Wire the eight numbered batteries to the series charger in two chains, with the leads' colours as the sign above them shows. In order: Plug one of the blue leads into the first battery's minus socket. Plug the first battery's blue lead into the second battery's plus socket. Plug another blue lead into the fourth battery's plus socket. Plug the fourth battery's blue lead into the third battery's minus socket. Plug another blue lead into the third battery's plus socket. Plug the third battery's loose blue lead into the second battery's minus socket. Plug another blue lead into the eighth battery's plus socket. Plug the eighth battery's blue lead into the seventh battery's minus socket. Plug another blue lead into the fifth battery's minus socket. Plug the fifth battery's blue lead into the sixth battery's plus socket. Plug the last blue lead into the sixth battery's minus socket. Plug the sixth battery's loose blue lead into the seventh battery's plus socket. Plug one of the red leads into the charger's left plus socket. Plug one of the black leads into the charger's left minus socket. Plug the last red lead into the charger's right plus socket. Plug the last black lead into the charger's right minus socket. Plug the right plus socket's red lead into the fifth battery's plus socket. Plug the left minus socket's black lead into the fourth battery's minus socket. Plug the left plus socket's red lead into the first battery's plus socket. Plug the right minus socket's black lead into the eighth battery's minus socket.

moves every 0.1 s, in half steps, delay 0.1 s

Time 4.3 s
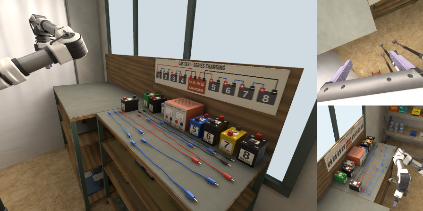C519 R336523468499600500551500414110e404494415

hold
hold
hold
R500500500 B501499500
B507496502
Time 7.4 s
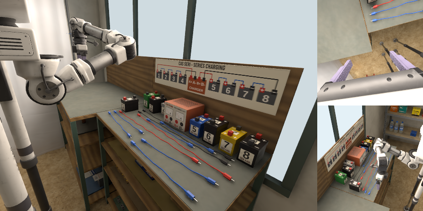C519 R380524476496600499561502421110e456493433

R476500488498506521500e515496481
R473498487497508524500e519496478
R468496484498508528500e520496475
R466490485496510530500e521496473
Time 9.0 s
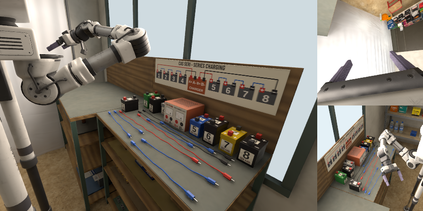C519 R352493466408538510492507401110e474489403

R527404534452542564500e517506451
R543416546450544563500e517506451
R560432555446548559500e515508450
R576452561444550558500e514508448
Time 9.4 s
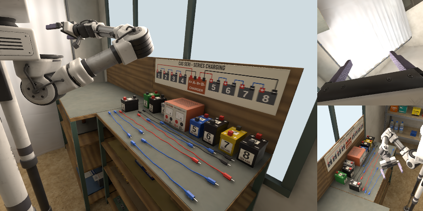C519 R357474473405502532469466411110e477489392

R589474562442550557500e512508447
R599498561438552553500e510506447
R605522553435552550500e508506448
R608536541432550553500e508508450
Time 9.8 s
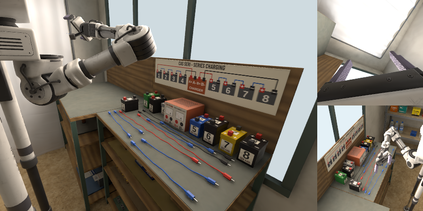C519 R375468485426488566466421448110e479490381

R608536527429548562500e508514456
R603520510425544578500e510522464
R595502491426540597500e512532471
R582488474429536606500e515538479
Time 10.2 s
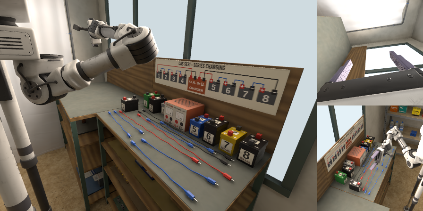C519 R397474491455502589500400502110e481493372

R572486462433532607500e514540483
R567496451436530602500e511538480
R575516443436534594500e507532467
R598546436431546578500e499516446
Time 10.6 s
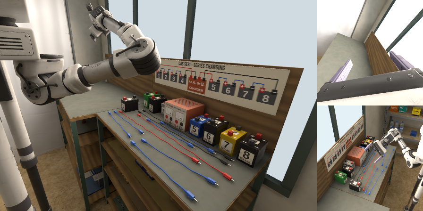C519 R413472483469519593571439536110e484501367

R625576430431558558500e485496421
R637592427435562536500e475482407
R635592419440562522500e467472408
R622584410444558516500e463470415
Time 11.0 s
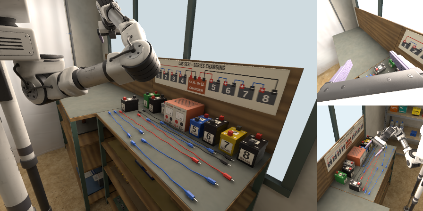C519 R436486469487551585598493519110e482503353

R606574400448556515500e459468422
R592564394454554513500e458472427
R579556392456550515500e456474434
R564548392460546514500
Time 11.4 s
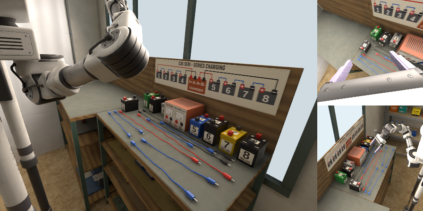C519 R458501449509578562598505480110e474498336

R551538396464544513500
R538530403468540511500
R531524412470536511500
R523520420474530510500
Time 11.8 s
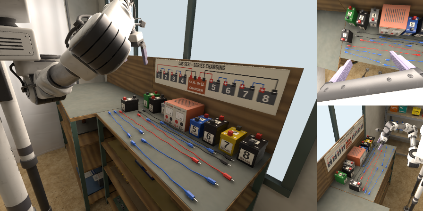C519 R468509427515592536586506449110e466495325

R515514431479526508500
R510510441483522507500
R507508452485518506500e476484482
R504506465489514505500
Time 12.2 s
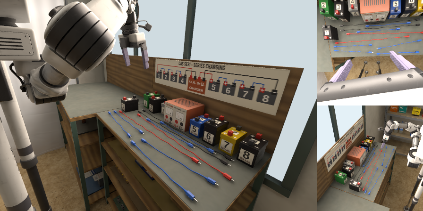C519 R472512413514597519574502433110e460493319

R502504479492508502500
R501502489496504501500
hold
hold
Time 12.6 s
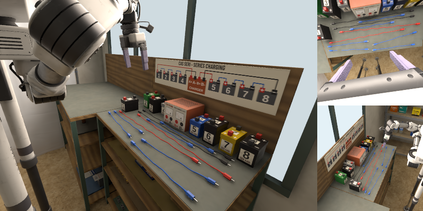C519 R473513407513598512569500428110e458491317

hold
R501508504499504502460
R503518510495512506460
R506532519492520509460e520496527
R508542527491528511500e536508539
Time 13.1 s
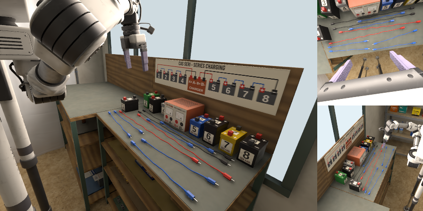C519 R473515408511599510566500425110e458490318

R510550533490532515460e538506543
R512552534490534517460
R512552534490534517460
R511552532492534517460
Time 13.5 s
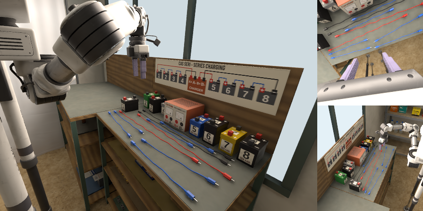C519 R475525414502600501549500413070e465490327

R511554532495534518460
R511554532495534518472
R512554534497532518500
R514552533497532520500e523514529
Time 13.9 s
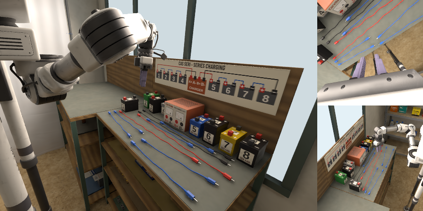C519 R477536421488599497526500403021e470491334

R514552533499534519500
R514552533499534519500
R513552532499534519500
R514552533502534520500
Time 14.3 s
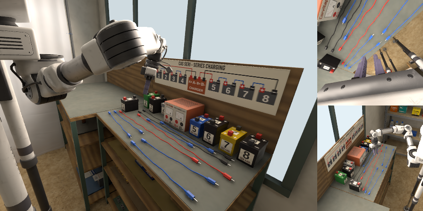C519 R480547428474597500502500400020e475495340

R514552533504534520500
R514552533505534517500
R516552533505534517500e514540504
R516552533506534519500e511538503
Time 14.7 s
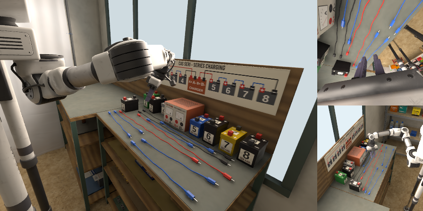C519 R483558435462592509478500402020e479504343

R516552533508534519500
R514552533509534516500
R513552532511534516500
R513554532511534516500
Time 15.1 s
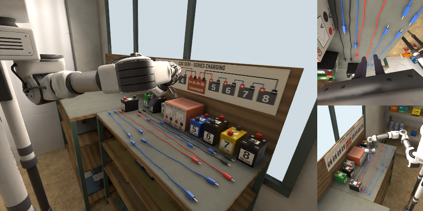C519 R486569442454586523455500411020e482513343

R514552533511534516500
R510552535513534515500e498548486
R506550534515534514500
R503548530514532513500
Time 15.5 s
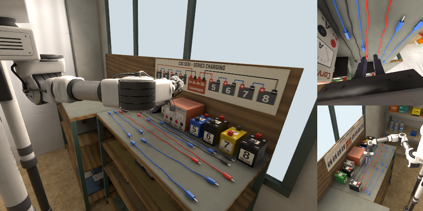C519 R488580449452578541435500424020e482524341

R501534525511524509500
R501524516506516507500
R500510508
hold
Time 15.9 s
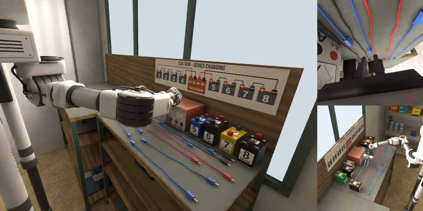C519 R489588454455571555422500437020e481532338

hold
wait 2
R491512511502498499500
R481524522
R472536533502496499500
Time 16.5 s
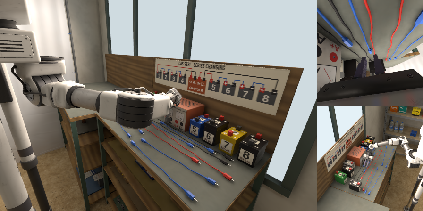C519 R488589455456570556422500438020e481533338

R471538538502496499500
R478530531
R491520519
R498512509
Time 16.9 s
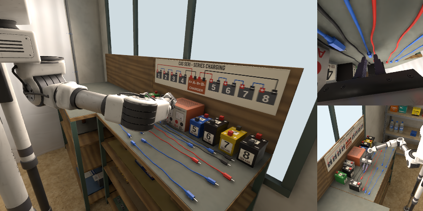C519 R483596462454570555423501436020e483538344

R499508504
R501504502
hold
R502502499500500500479
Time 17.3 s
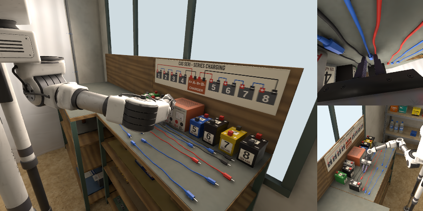C519 R483598463454570555423501436021e483539345

hold
hold
hold
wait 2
R494488502
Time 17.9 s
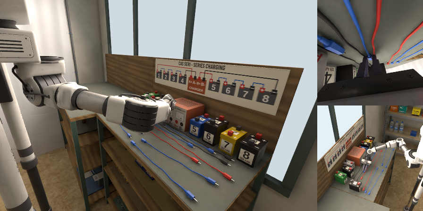C519 R483598463454570555423501436013e483539345

R486474502498498499500e502472501
R476458505494492493500e508446512
R467450508488484489500e512436526
R465456510483478484500e512438540
